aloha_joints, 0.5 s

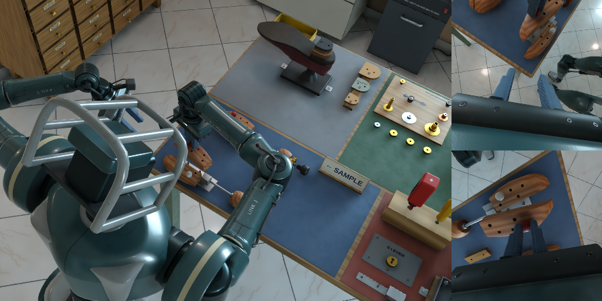R joints 87 0 -88 78 -94 91 -88, 446 80 113, 2 -1 -100, 24 97 -1, 15. L joints 34 79 -34 128 -81 65 -27, 377 230 146, 22 -53 -82, -92 -38 0, 42. Torso joints 410. Base. Camera -263 -386 1308, 51 25 -82, 54 -84 8
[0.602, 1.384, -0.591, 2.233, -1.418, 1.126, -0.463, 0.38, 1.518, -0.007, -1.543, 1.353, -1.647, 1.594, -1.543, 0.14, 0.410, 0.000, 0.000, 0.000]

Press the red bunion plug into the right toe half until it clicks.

[0.601, 1.384, -0.591, 2.233, -1.418, 1.125, -0.464, 0.38, 1.487, -0.069, -1.580, 1.288, -1.676, 1.554, -1.722, 0.00, 0.410, 0.000, 0.000, 0.000]
